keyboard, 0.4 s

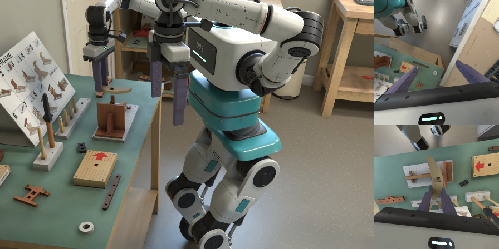R -269 688 1326, 0 100 0, -38 0 -93, 28. L -22 485 852, 0 100 0, 42 0 -91, 128. Base. Camera 864, 3 53 85, 100 -6 0

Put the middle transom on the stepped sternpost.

R> d1 f8 s2 q1 x27
